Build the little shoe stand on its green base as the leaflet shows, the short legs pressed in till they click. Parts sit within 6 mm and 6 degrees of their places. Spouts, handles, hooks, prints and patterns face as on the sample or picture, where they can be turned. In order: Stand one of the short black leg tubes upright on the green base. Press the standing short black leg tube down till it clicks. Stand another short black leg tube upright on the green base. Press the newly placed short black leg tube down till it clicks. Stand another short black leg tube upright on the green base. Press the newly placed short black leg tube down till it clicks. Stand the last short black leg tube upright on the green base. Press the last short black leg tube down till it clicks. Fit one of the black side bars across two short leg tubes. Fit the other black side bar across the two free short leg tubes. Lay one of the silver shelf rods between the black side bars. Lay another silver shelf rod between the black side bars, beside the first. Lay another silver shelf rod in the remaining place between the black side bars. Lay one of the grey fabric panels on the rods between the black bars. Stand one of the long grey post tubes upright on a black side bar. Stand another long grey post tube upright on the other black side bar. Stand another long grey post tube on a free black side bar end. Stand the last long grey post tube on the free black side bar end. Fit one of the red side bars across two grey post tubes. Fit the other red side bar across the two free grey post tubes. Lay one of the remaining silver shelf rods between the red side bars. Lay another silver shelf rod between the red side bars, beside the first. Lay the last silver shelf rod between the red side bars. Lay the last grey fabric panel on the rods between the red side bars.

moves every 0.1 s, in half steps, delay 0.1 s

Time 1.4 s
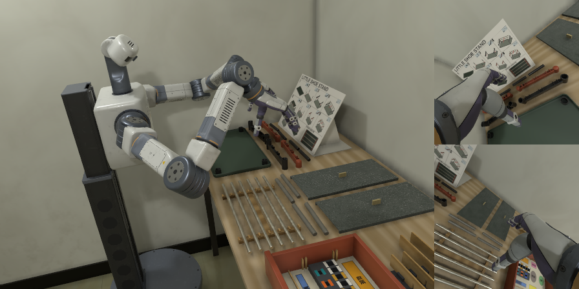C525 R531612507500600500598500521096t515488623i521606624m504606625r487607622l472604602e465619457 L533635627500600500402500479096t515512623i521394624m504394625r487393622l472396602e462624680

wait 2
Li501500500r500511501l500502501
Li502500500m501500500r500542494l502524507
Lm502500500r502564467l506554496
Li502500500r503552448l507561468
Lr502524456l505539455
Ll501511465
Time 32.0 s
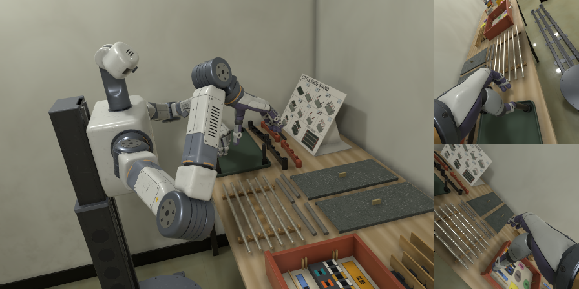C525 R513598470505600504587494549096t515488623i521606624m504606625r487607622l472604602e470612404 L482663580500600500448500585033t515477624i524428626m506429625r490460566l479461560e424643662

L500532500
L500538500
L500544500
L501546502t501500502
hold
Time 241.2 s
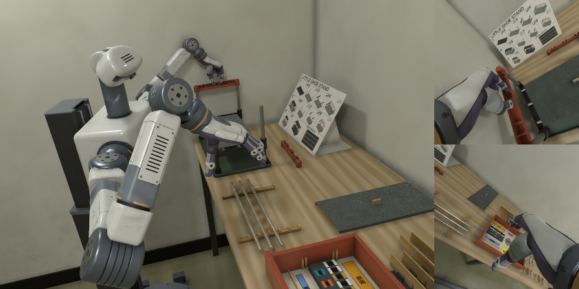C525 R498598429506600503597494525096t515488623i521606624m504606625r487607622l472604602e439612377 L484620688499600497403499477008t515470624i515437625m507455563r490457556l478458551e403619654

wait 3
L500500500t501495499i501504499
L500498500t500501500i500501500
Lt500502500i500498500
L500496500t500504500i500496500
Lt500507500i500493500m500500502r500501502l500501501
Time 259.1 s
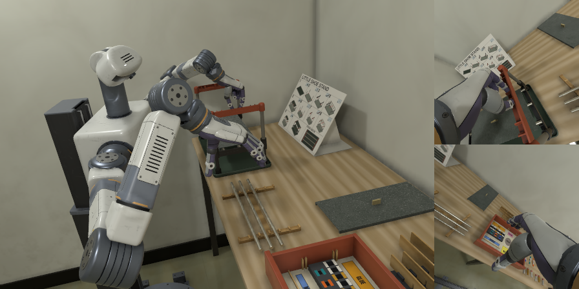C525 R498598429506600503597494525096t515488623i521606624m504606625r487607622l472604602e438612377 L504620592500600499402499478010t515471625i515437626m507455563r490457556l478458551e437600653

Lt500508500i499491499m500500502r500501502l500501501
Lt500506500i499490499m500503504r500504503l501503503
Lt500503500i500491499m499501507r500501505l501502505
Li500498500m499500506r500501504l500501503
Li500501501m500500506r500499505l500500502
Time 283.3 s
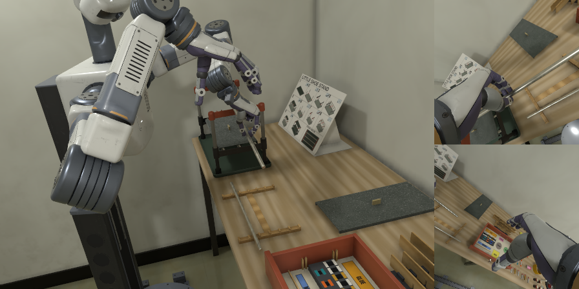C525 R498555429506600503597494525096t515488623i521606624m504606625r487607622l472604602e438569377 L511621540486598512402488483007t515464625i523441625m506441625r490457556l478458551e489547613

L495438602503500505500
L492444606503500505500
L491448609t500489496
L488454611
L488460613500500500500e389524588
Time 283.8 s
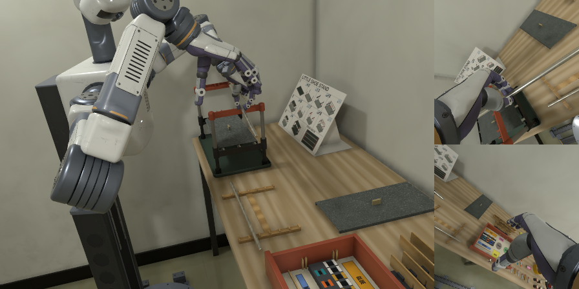C525 R498555429506600503597494525096t515488623i521606624m504606625r487607622l472604602e438569377 L508607566482597514403485483007t515464624i523441625m506441625r490457556l478458551e467548637

L483466614498500499500
L483470616498498499500
L480476617497498497500
L480482617497498497500
L478488618495498495500
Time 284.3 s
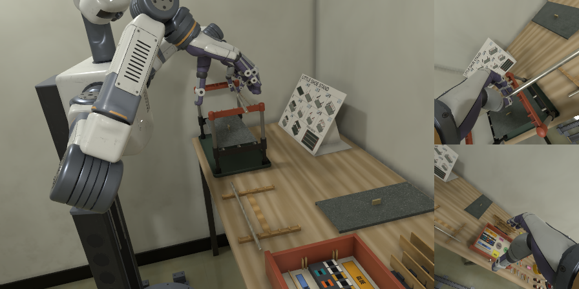C525 R498555429506600503597494525096t515488623i521606624m504606625r487607622l472604602e438569377 L504599591483598512403485483007t514464624i523441625m506441625r490457556l478458551e443557651

L478494618493498494500
L476500618493498494500
L474510617492496492500e391580497
L473522615490496491500e398582486
L474536603489496489500e406574478
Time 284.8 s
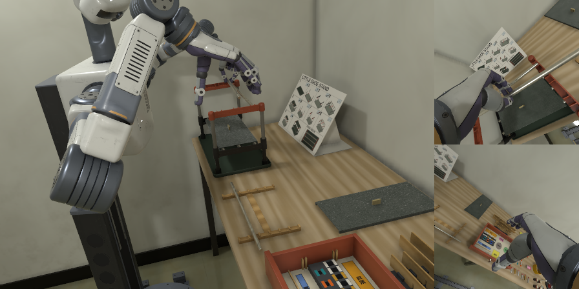C525 R498555429506600503597494525096t515488623i521606624m504606625r487607622l472604602e438569377 L498599623489599504402490481007t514464624i523441625m506441625r490457556l478458551e409581654

L477548585491496489500e422560474
L484552560492496492500
L491550533494498492500
L496538515495498495500
L499520504
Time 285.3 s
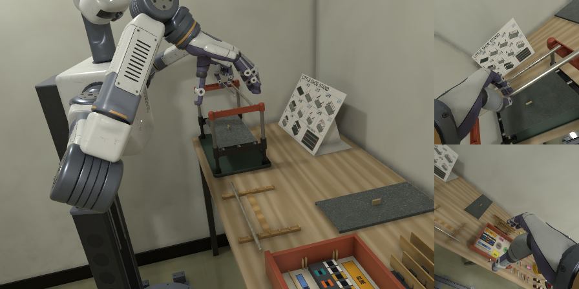C525 R498555429506600503597494525096t515488623i521606624m504606625r487607622l472604602e438569377 L494610639496600497402496479007t514464624i523441625m506441625r490457556l478458551e396590650

hold
hold
hold
L502510501500502500500
L504520501
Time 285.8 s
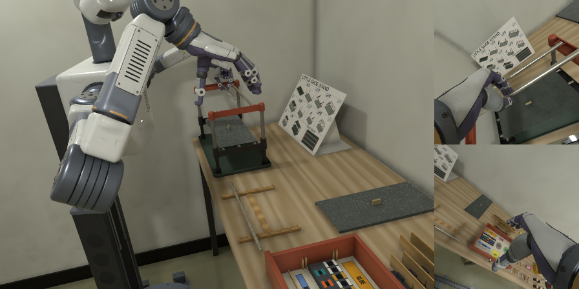C525 R498555429506600503597494525096t515488623i521606624m504606625r487607622l472604602e438569377 L493612639497600496402497479007t514464624i523442625m506441625r490457556l478458551e394591649

L502526501m500507497e495506496
L500522500e499508496
L499516504502500501500
L498512506
L498512506504500501500
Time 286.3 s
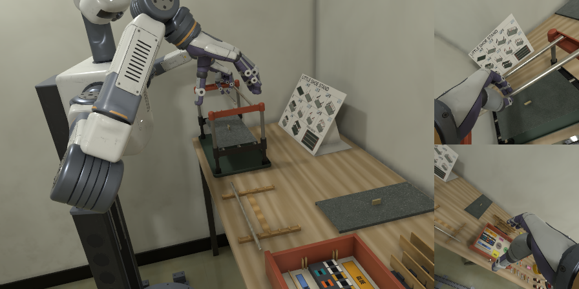C525 R498555429506600503597494525096t515488623i521606624m504606625r487607622l472604602e438569377 L494617640497600496402496480007t514464624i523442625m507442625r490457556l478458551e393592648

L499514502504500499500
L501514498506500500500
L501514496
hold
L500504500
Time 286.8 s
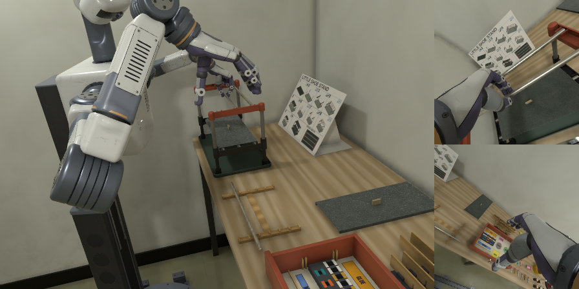C525 R498555429506600503597494525096t515488623i521606624m504606625r487607622l472604602e438569377 L494621640497600500402497480007t514464624i523442625m507442625r490457556l478458551e392592648

hold
L500500500
hold
Lt500495498i500503499m499503498
L500498500t500499500i500500501m500501500
Lt500502500i500498500m500498500
L500496500t500504500i500496500m501496500
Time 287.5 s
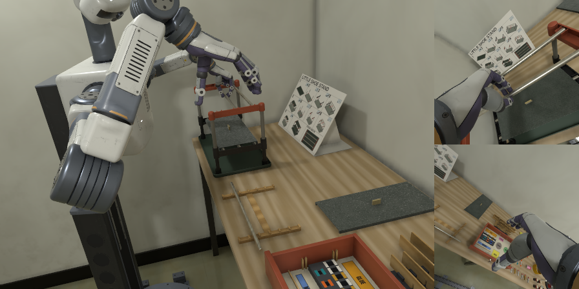C525 R498555429506600503597494525096t515488623i521606624m504606625r487607622l472604602e438569377 L494621640497600500402497479010t514465625i524441626m507441626r490457556l478458551e392592648

L500490500t500507500i500493500m500493500r500501502l500501501
L500478500i500495500r501504503l501502505
L500462500t501503500i500498500m499497500r500501505l500501503e513500504
L501448498r500501504l501502505e523496506
L504428493501500502500r500499505l501501504e534484513
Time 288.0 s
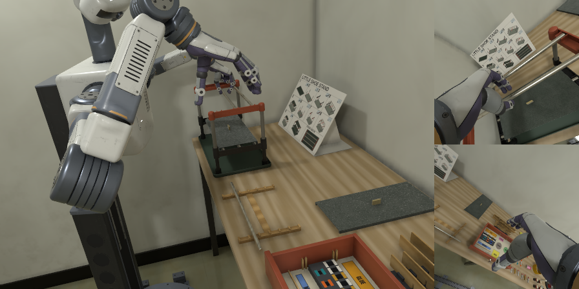C525 R498555429506600503597494525096t515488623i521606624m504606625r487607622l472604602e438569377 L494615640497600500402497479022t515472624i524435625m506434625r490459560l478460555e393591649

L509410484500502506500r500501505e550466522
L517402459500504508500e572450526
L528408427499506512500r500500502l500500501e596434527
L537432396498508516500r500500501l500500501
L540466378498508516500r500500501
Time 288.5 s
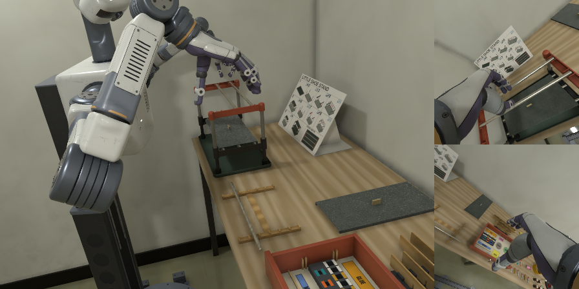C525 R497555429506600503597494525096t515488623i521606624m504606625r487607622l472604602e438569377 L498594630491600500402491482021t515471624i524435625m506434625r490460565l479461559e407583654

L536500369498506514500
L528526367499504510500
L522542369498504508500
L519552372499504504500
L516560376e597450471
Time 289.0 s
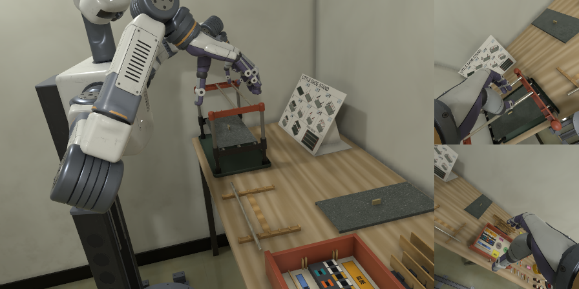C525 R498555429506600503597494525096t515488623i521606624m504606625r487607622l472604602e438569377 L506598595480598500403481487021t515471624i524435625m506434625r490460566l479461559e437562653

L511566378e602452460
L508570382e604456454
L503576383
L501580384499500498500
L498582387497498495500
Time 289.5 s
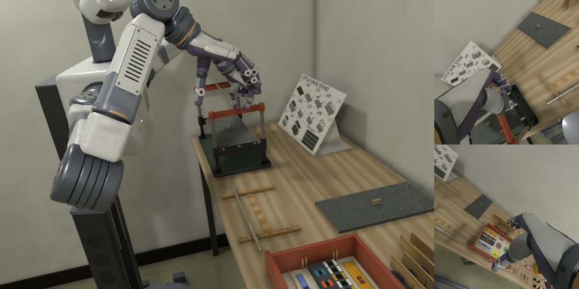C525 R498555429506600503597494525096t515488623i521606624m504606625r487607622l472604602e438569377 L508614568480598500403481488021t515471624i524435625m506434625r490460566l479461559e458553644

L495584391498498493500
L492588392500498492500
L492588394500498492500e602536385
L489592395498496491500e591550374
L486596399499496489500
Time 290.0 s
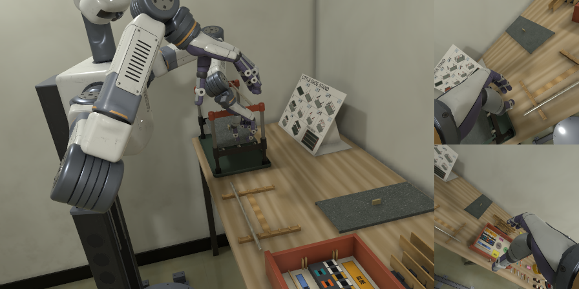C525 R498555429506600503597494525096t515488623i521606624m504606625r487607622l472604602e438569377 L507636541486599500402486487021t515471624i524435625m506434625r490460566l479461559e487557620

L483600402499496489500
L482604408501496488500
L480606414501496488500
L480604422499496487500
L484596438499496489500
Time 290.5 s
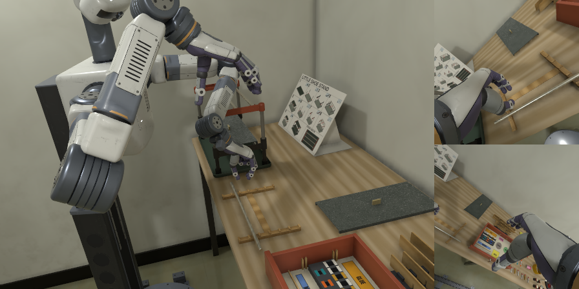C525 R498555429505600503597494525096t515488623i521606624m504606625r487607622l472604602e438569377 L503661518495600500402495483021t515471624i524435625m506434625r490460566l479461559e501577589

L487586457500496492500
L492570475
L495548488
L499522496
L500508500
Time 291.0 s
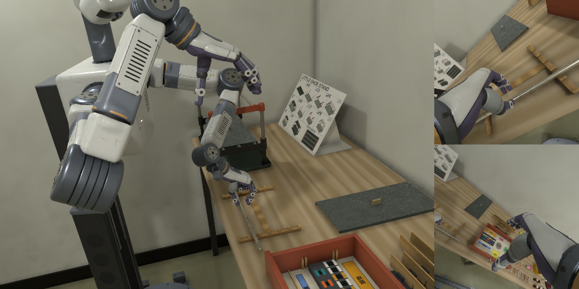C525 R498555429506600503597494525096t515488623i521606624m504606625r487607622l472604602e438569377 L501679509500600500402500481021t515471624i524435625m506434625r490460566l479461559e501592574

hold
hold
L500512500
L502528501
L502536501
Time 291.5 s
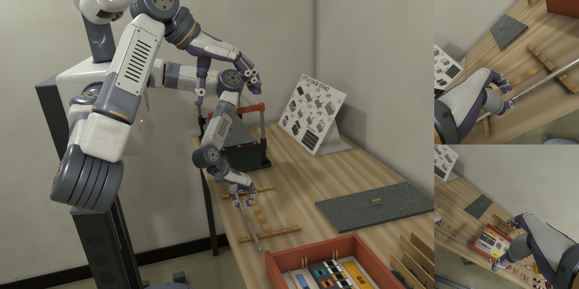C525 R498555429506600503597494525096t515488623i521606624m504606625r487607622l472604602e438569377 L501681510500600500402500481021t515471624i524435625m506434625r490460566l479461559e500593574

L500534500
L500526500
L500518500
hold
hold
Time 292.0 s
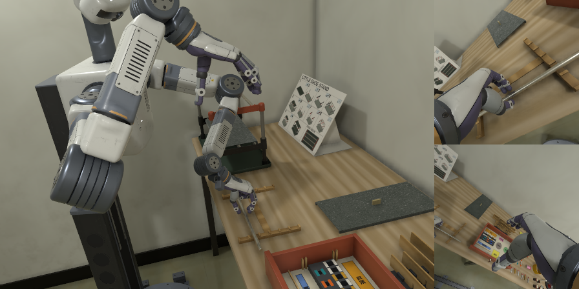C525 R498555429506600503597494525096t515488623i521606624m504606625r487607622l472604602e438569377 L501687510500600500402500481021t515471624i524435625m506434625r490460566l479461559e499597573

hold
Lt500495500i500505500m500505500
hold
Lt500495500i500505500m500505500
Lt500495500i500506500m500505500
Lt500496500i500505500m500505500
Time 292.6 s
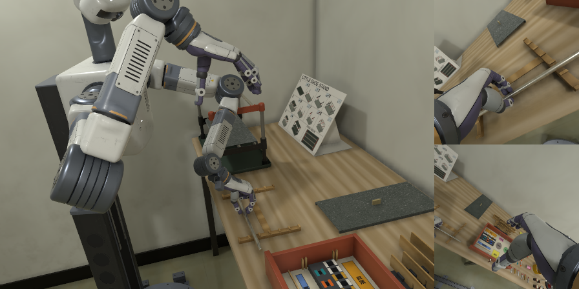C525 R498555429506600503597494525096t515488623i521606624m504606625r487607622l472604602e438569377 L501687510500600500402500481011t515467624i524440626m506440625r490460566l479461559e499598573

Lt500499500i500502500m500505500
L500502500t500496499i500502499m500501499
Lt500491497i499504498m500502498r500500499l500500499
Lt501487496i499506498m500504498r500500497l501500497
Lt501487496m500505498
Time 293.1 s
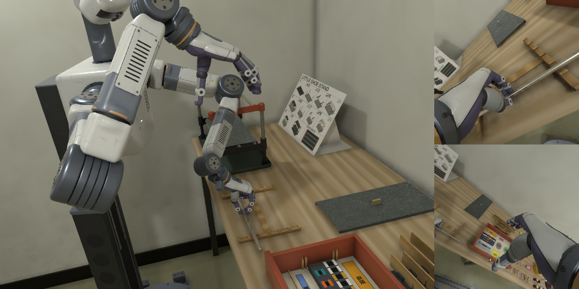C525 R498555429506600503597494525096t515488623i521606624m504606625r487607622l472604602e438569377 L501687510500600500402500481008t515465625i524443626m506442625r490460565l479461559e499598573

L500498500r500500497
L500490500r500500497l500500498
L500476500l500500498
L500458500r500500497l500500498
L501440502499502502500r500500497l501499498
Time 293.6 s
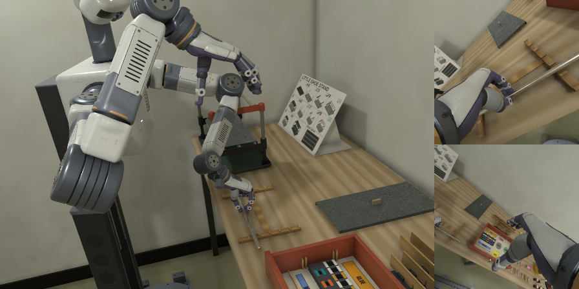C525 R498555429506600503597494525096t515488623i521606624m504606625r487607622l472604602e438569377 L501684510500600500402500481007t515465624i524443626m507442625r490460561l479461555e499596573

L503422505499502504500
L504408509498502506500r500499498l500499498
L506394514498502508500
L507386521499502510500
L509382529499502512500t502488496r499499499l500499499
